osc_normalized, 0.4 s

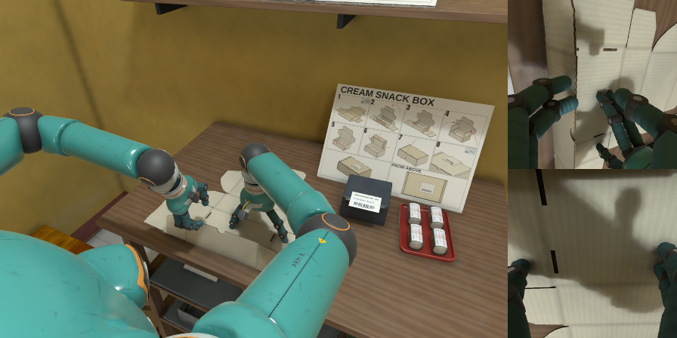R 540 -58 16, 0 0 -100, 1 100 0, 126, tips 0 -75 145, 12 74 147, -12 74 147. L 470 72 93, 43 0 -90, 90 -1 43, 41, tips 0 32 145, 12 -29 147, -12 -22 146. Base. Camera -14 -330 676, 72 36 -59, 42 -91 -4

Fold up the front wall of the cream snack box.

[0.000, 0.000, 0.000, 0.000, 0.000, 0.000, -0.86, 0.000, 0.000, 0.000, 0.000, 0.000, 0.000, 0.000, 0.000, 0.000, -0.397, 0.250, 0.035, -0.230, 0.099, -0.083, 0.29, 0.000, 0.000, 0.000, 0.000, 0.000, 0.000, 0.000, -0.049, 0.001, 0.000, 0.000, 0.000]
